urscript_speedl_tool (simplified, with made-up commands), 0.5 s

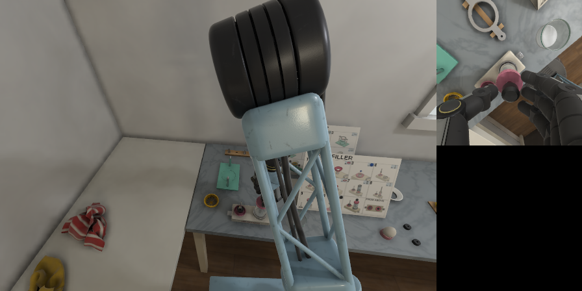R 198 732 475, 2 100 -5, 59 -5 -80, 40, tips 0 -31 175, 30 28 177, 0 32 178, -30 28 177. Base. Camera 1737, 0 68 73, 100 0 0

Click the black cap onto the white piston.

speedl(in_tool([0.000, 0.002, -0.051, 0.01, 0.01, 0.00]), a=5)
rq_move(188)
set_thumb([0.000, -0.001, 0.002])
set_index([0.000, 0.002, 0.000])
set_middle([0.000, -0.003, 0.001])
set_ring([0.000, 0.002, 0.000])
set_base([0.000, 0.000, 0.000])
